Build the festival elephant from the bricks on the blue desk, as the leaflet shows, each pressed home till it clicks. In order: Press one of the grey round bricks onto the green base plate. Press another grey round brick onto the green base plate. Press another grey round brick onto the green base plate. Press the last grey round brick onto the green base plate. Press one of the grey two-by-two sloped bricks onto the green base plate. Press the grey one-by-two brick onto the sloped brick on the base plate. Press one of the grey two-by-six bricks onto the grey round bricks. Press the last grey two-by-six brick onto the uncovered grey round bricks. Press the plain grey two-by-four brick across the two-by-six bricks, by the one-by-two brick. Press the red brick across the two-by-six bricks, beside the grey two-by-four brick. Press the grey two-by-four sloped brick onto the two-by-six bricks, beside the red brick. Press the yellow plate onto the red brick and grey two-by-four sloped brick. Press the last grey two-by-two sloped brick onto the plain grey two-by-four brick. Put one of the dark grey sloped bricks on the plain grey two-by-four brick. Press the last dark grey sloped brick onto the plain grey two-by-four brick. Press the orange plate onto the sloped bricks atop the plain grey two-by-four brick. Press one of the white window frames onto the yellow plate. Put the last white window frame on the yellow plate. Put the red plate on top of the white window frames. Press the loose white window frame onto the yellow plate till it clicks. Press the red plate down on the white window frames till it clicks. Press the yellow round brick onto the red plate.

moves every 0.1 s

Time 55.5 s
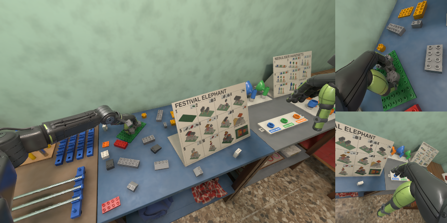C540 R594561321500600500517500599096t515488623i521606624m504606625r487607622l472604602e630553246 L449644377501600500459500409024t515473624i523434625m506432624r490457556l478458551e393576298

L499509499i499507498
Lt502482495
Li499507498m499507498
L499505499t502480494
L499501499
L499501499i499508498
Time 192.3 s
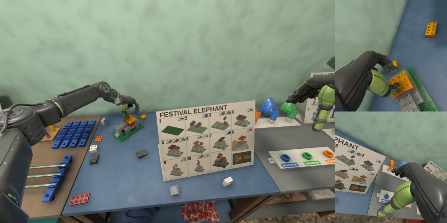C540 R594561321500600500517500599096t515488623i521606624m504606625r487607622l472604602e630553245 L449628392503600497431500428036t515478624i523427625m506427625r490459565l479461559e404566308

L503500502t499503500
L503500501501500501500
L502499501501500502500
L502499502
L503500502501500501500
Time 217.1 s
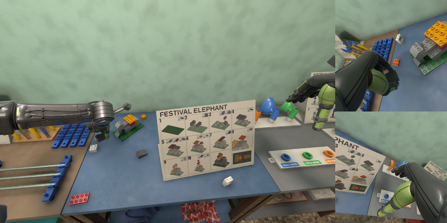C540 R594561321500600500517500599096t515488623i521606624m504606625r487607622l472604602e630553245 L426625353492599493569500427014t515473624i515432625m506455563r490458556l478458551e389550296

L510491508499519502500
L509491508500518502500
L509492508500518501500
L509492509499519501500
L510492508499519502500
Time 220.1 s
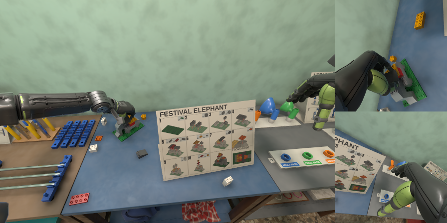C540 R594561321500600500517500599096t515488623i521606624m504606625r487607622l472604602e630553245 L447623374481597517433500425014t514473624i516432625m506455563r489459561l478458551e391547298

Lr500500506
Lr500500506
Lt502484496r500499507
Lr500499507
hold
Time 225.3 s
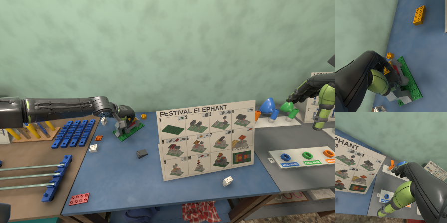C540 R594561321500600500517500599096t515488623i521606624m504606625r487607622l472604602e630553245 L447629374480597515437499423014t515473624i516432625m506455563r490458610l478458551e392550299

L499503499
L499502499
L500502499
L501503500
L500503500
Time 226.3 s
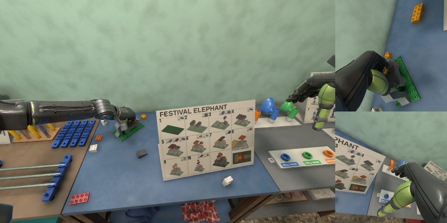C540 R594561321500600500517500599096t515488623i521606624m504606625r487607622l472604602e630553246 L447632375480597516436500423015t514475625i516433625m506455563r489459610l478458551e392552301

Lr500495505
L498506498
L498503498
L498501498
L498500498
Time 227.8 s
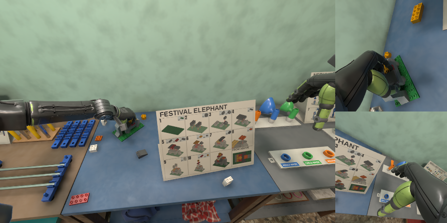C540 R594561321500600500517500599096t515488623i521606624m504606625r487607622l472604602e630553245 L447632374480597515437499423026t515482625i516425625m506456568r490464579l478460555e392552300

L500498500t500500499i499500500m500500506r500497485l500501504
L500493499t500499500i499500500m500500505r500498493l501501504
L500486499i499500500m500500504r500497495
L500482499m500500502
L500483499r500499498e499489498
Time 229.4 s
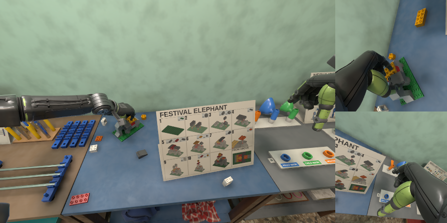C540 R594561321500600500517500599075t515488623i516605624m505551599r488553606l475564607e630553245 L447626374480597515437499423025t515481625i515425625m506456574r490460567l479461559e391548299

Rl504474456
Rm500497492r501499488l500497475
Rm500500495r500500498l500500492
Rr500500498l501500498
Rl501500498
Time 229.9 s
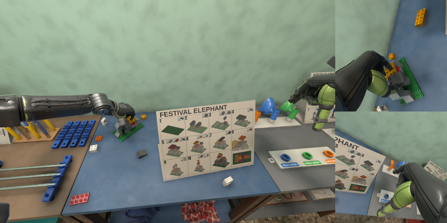C540 R594561321500600500517500599072t515488623i515605624m506544575r490540568l479538563e630553245 L447626374480597515437499423025t515481625i515425625m506456574r490460567l479461559e391548299

Rr500500498l501500498
Rr500500498l500500498
Rt500507502i500488502l500501498 L500497498
Rt500512502i500483502 L499490496500498499500
Rt500511501i500485501 L498481492499496498500
Rt500511500i500489500 L496471488498493497500
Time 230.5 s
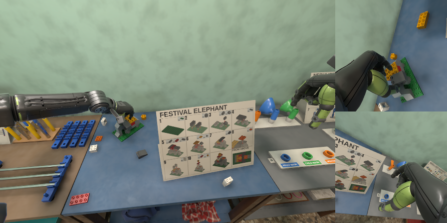C540 R594561321500600500517500599051t515500625i515588626m506544575r490540566l479539560e630553245 L446620372481597514440500420025t515481625i515425625m506456574r490460567l479461559e389547297

Rt500509500i500489500 L496463485498492497500
Rt500510500i500496500 L496458482497491496500
Rt500510500i500496500 L495456481497490496500e490485484
Rt500504500i500499500 L495454481497489496500
Rt500504500i501490499m500500499r500501499l500500499 L495454481497490496500
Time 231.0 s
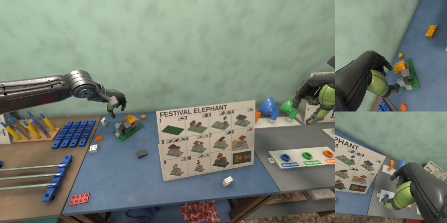C540 R594561321500600500517500599035t515512625i515580626m506544575r490540566l479539560e630553245 L444598362487599507455500411025t515481625i515425625m506456574r490460567l479461559e383541288

Ri500498500r500501500 L495455481497490495500
L495455481498490495500
Rt500506499i500496499 L496454481498490496500
Rt500501500i500501500m500500501 L496455481498490496500
L496456481498490495500e498487490
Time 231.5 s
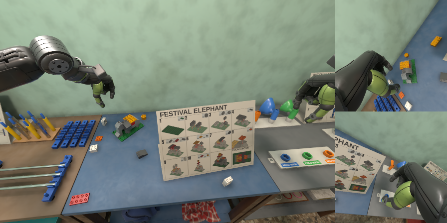C540 R594561321500600500517500599029t515516625i515576625m506544574r490541566l479539559e630553245 L442574353495600502472500404025t515481625i515425625m506456574r490460567l479461559e379538281

L496458482498490495500e498488491
L496464485499492496500e499491493
L497474489499494498500
L498486494499497499500
L500495498
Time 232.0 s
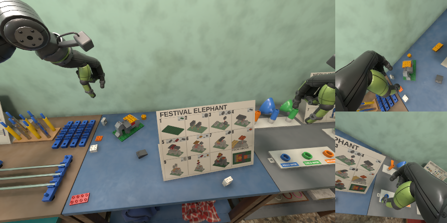C540 R594561321500600500517500599031t515515625i515578626m506544575r490541566l479539559e630553246 L441561347500600500483500401025t515481625i515425625m506456574r490460567l479461559e379533278

L500499499
hold
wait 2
R500498498
hold
hold
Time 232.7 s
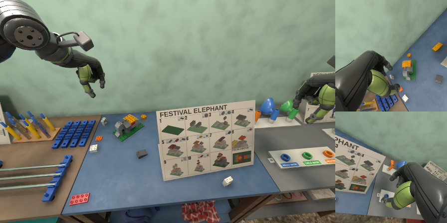C540 R594561321500600500517500599031t515515625i515578626m506544575r490541566l479539559e630553245 L441561347500600500483500401025t515481625i515425625m506456574r490460567l479461559e379533278

hold
B500503502
B498512508
R498499499 B496524515
B494536523
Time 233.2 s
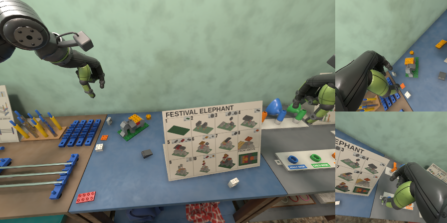C540 R593561321499600500517500599031t515515625i515578626m506544575r490541566l479539559e629553244 L440561347499600500483500401025t515481625i515425625m506456574r490460567l479461559e378533278

B493546529
B492554533
B491558536
B490560538
B490559537
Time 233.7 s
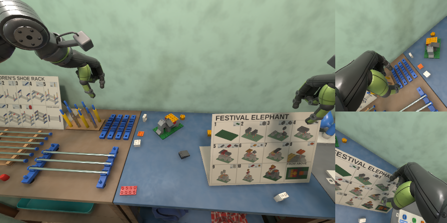C540 R594561321500600500517500599031t515515625i515578626m506544575r490541566l479539559e634553243 L441561347500600500483500401025t515481625i515425625m506456574r490460567l479461559e383533278

B490555535
B491550532
B493542527
B495532520
B497520513
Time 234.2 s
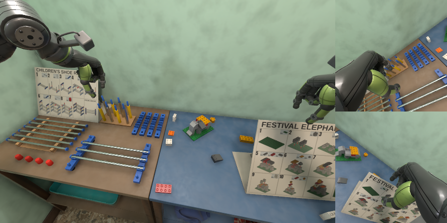C540 R594561321500600500517500599031t515515625i515578626m506544575r490541566l479539559e633553244 L442561347501600500483500401025t515481625i515425625m506456574r490460567l479461559e382533278

B499508505
B501507505
B502516510
B504528518
B505539524
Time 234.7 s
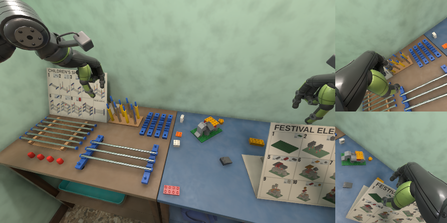C540 R593561321499600500517500599031t515515625i515578626m506544575r490541566l479539559e629553244 L440560347499600500483500401025t515481625i515425625m506456574r490460567l479461559e378533279

R489496501 B505549530
B505556534
B506558536
B506559537
B505558537
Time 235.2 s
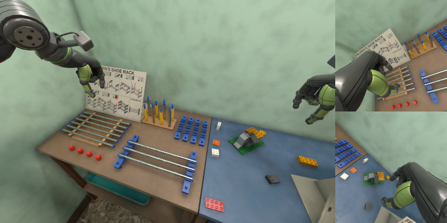C540 R594561321500600500517500599031t515515625i515578626m506544575r490541566l479539559e633553242 L441561347500600500483500401025t515481625i515425625m506456574r490460567l479461559e383533278

B505554534
B505547529
B504538524
B503528518
B502516510
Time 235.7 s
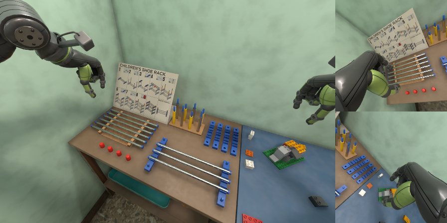C540 R594561320500600500517500599031t515515625i515578626m506544575r490541566l479539559e633553244 L442561347501600500483500401025t515481625i515425625m506456574r490460567l479461559e382533277

hold
hold
hold
hold
hold
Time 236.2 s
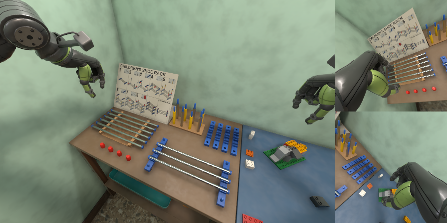C540 R593561321499600500517500599031t515515625i515578626m506544575r490541566l479539559e629553246 L441561347500600500483500401025t515481625i515425625m506456574r490460567l479461559e378533278

hold
hold
hold
hold
R503503497500504500500
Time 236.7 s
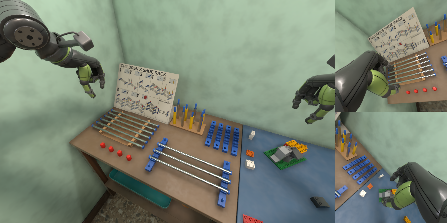C540 R594561321500600500517500598031t515515625i515578626m506544575r490541566l479539559e630553245 L441561347500600500483500401025t515481625i515425625m506456574r490460567l479461559e379533278

R506506496500509500500
R508510494500514500500
R510513493500517500500
R511514493500518500500
R512514492500519500500
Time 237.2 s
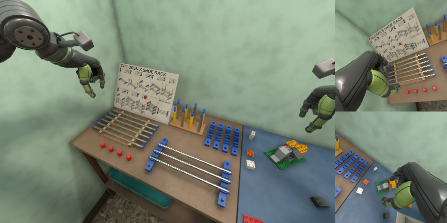C540 R599568318499600500545500590031t515515625i515578626m506544575r490541566l479539559e631554243 L441561347500600500483500401025t515481625i515425625m506456574r490460567l479461559e379533278

R512514492500519500500
R512515492500519499500
R512515493500519499500
R512514493500519500500
R512514492500519500500
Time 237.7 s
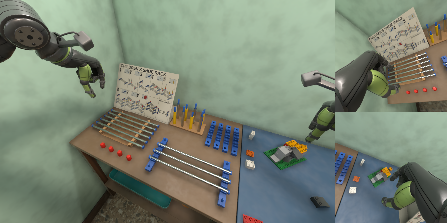C540 R605576314499600500573500568031t515515625i515578626m506544575r490541566l479539559e631556241 L441561347500600500483500401025t515481625i515425625m506456574r490460567l479461559e379533278

R512514492500519500500
R511514492500519500500
R512515493500519499500
R512514493500519499500
R512514493500519500500e500499501
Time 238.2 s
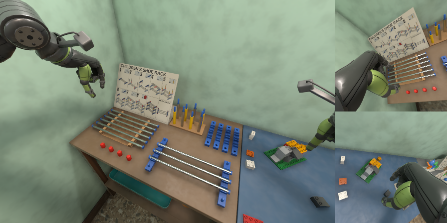C540 R612585311500600500592500538031t515515625i515578626m506544575r490541566l479539559e631558241 L441561347500600500483500401025t515481625i515425625m506456574r490460567l479461559e379533278

R512514492500519500500e501493500
R512514492500519500500e500489499 Le500500500
R511514492500519500500e499489499
R511514492500519500500e499490501
R512515492500519500500e499491502 Le500499499
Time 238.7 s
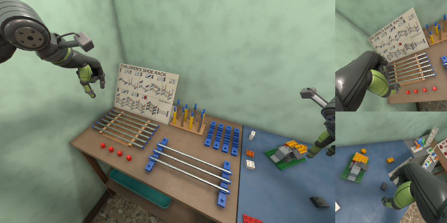C540 R618593307500600501600500503031t515515625i515578626m506544575r490541566l479539559e631554241 L441561347500600500483500401025t515481625i515425625m506456574r490460567l479461559e379534278

R512515493500519500500e499492502
R512514493500519500500e498495505
R512513493500519500500e499495503
R512514492500519500500e499497503
R511514493500519499500e499501505
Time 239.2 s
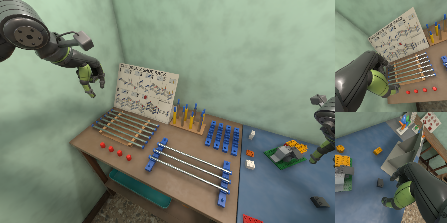C540 R625601304500600501595501468031t515515625i515578626m506544575r490541566l479539559e631551242 L441561347500600500483500401025t515481625i515425625m506456574r490460567l479461559e379533277

R511514493499519500500e499502505
R512514493499519500500e499501504
R512514492500519500500e499500503
R511514492500519500500e499500504
R511514493500518500500e499500504
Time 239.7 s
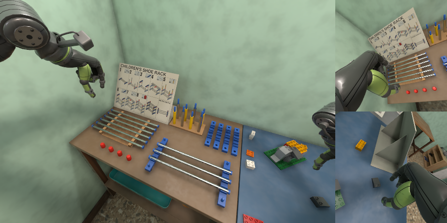C540 R631609300500600500577500437031t515515625i515578626m506544575r490541566l479539559e630551244 L441561347500600500483500401025t515481625i515425625m506456574r490460567l479461559e379533277

R512515493500518499500
R512515493500519499500
R512514492500519500500
R512515492500519500500
R512515492500519500500
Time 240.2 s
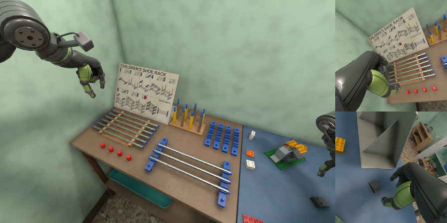C540 R638618297500600500550500414031t515515625i515578626m506544575r490541566l479539559e630554246 L441561347500600500483500401025t515481625i515425625m506456574r490460567l479461559e379533277

R511516493500519500500
R511516493501519500500
R512517493501519500500
R512518493500519500500
R510519493500517500500
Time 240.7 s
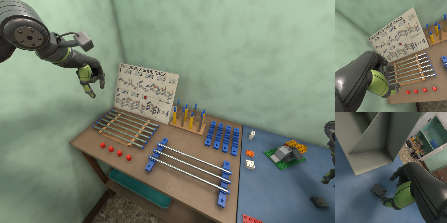C540 R644628293500600500517500401031t515515625i515578626m506544575r490541566l479539559e629558248 L441561347500600500483500401025t515481625i515425625m506456574r490460567l479461559e379533277

R508518494500514499500
R506517496500510499500
R504514497500507500500
R501508498
hold
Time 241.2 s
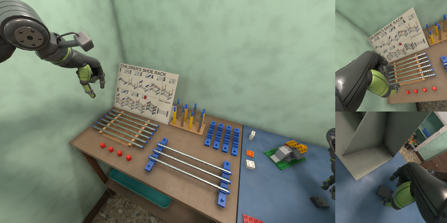C540 R647636292500600500503500400031t515515625i515578626m506544575r490541566l479539559e628562250 L441561347500600500483500401025t515481625i515425625m506456574r490460567l479461559e378533277

R499499499
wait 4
R500499500
hold
R499499500
hold
hold
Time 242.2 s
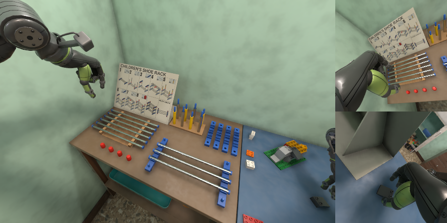C540 R647636292500600500503500400031t515515625i515578626m506544575r490541566l479539559e628562251 L441561347500600500483500401025t515481625i515425625m506456574r490460567l479461559e379533277

R500506499500501500500
R501514500
R500518500
R499517499
R500513499
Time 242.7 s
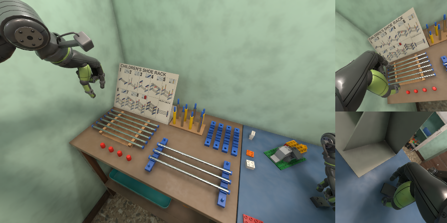C540 R647643292500600500502500400031t515515625i515578626m506544575r490541566l479539559e627565253 L441561347500600500483500401025t515481625i515425625m506456574r490460567l479461559e378533277

R500509499
R499505499
R499503499
hold
hold
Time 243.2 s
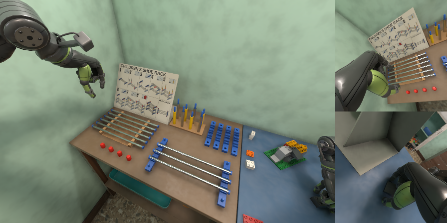C540 R647646292500600500502500400031t515515625i515578626m506544575r490541566l479539559e626566254 L441561347500600500483500401025t515481625i515425625m506456574r490460567l479461559e379533277

R500499499500501500500
R500500498t500501499
hold
hold
hold
Rt500512500i500488500
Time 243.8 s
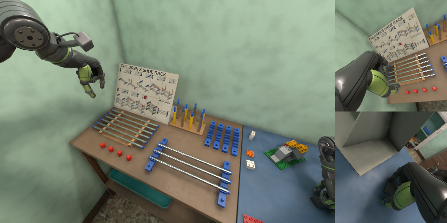C540 R647647292500600500501500400030t515516624i515578626m506544575r490541566l479539559e626566254 L441561347500600500483500401025t515481625i515425625m506456574r490460567l479461559e379533277

hold
Rt500507501i500495500
R499500500501500500500t501510498i502488497m500500498r500500499
Rt502519494i503478493m500500497r500500497l500500497
Rt502523492i503475491m500500497l501500497
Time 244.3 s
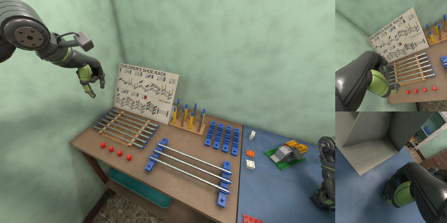C540 R647647292500600500501500400014t516526624i516567625m506544572r490541564l478539558e626566254 L441561347500600500483500401025t515481625i515425625m506456574r490460567l479461559e379533277

R500494499i503477492m500500497r500500497
R500485499t501522493m500500497r500500497l501501498
R499476503500497500500t501521494i503478493m500500497l501501498e502486498
R498471509500491501500t501520494i502479493m500500497r500500497l500500498e501486502
R497471514500487502500t502519495i502480494m500500497l500500498
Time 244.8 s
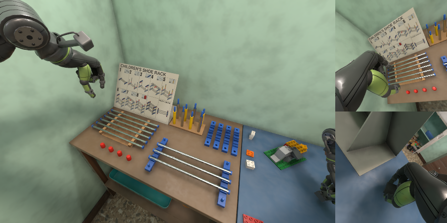C540 R647636295499600501510501400014t515527624i515567625m506544568r490541560l479540554e627561253 L441561347500600500483500401025t515481625i515425625m506456574r490460567l479461559e379533277

R496477516499484502500t502517495i503482495m500500497r500501497l500500498
R496482519499482502500t502516495i503483495m500500497l500501498
R496485520499481502500t501515496i502484496m500500497r500501498l500501498
R496487519499482502500i502485496r500501498
R495488519499482503500m500501498l500501499
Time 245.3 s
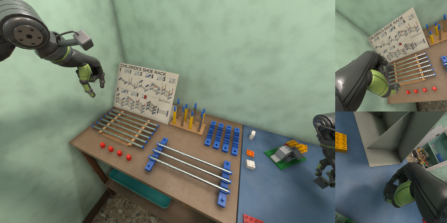C540 R645628305495600498542500409014t515526624i515568625m506544563r490542557l478541551e625558258 L441561347500600500483500401025t515481625i515425625m506456574r490460567l479461559e379533277

R496489518499482502500t501514497r499501499
R496489519499482502500
R496490519499482502500
R496492519499482502500i502486496
R496492519498482502500
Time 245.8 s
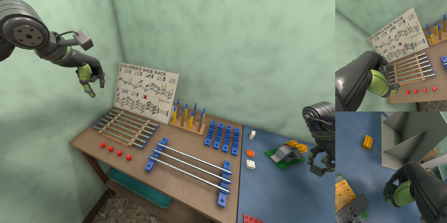C540 R643623315492599493570500428015t515526624i516567625m506545562r489542556l478542551e622555263 L441561347500600500483500401025t515481625i515425625m506456574r490460567l479461559e379533277

R495492519498482501500t501513496
R496493519499482501500t501513497
R496494519499481502500
R495494519498482501500t501514496
R495494519498482501500t501515496
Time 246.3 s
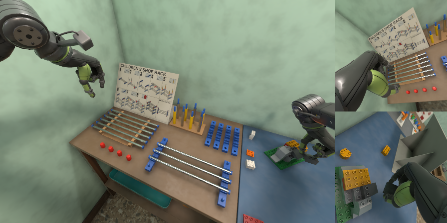C540 R640620326493599486590500456015t515526624i516567625m506545562r489542556l478542551e619554269 L441561347500600500483500401025t515481625i515425625m506456574r490460567l479461559e379533277

R495494519498482501500
R496494519498482501500i501485496
R495494519498482500500
R496494518498482500500
R495494518498482500500
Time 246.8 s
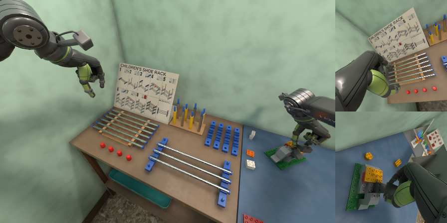C540 R638617336498598480599500488015t515526624i515567625m506545562r489542556l478542551e615552273 L441561347500600500483500401025t515481625i515425625m506456574r490460567l479461559e379533277

R495495519498482500500
R495497519498482500500t501514496i502486496
R495498519498482500500
R496501517498483500500
R496506515498485500500
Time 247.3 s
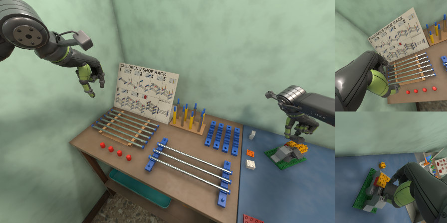C540 R636617347505597476598500521015t515526624i515567625m506545562r489542556l478542551e612552277 L441561347500600500483500401025t515481625i515425625m506456574r490460567l479461559e379533277

R497510511499488500500
R498514507499492500500
R499511503500496499500
R499506500
hold
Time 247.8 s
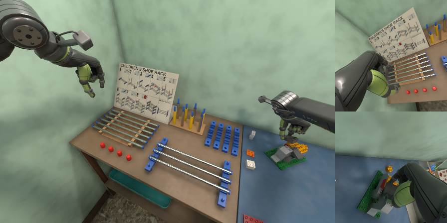C540 R636622350509597475595499531015t515526624i515567625m506545562r489542556l478542551e610555279 L441561347500600500483500401025t515481625i515425625m506456574r490460567l479461559e379533277

hold
hold
Rr500499506
hold
Rr500499506
Rr500500506
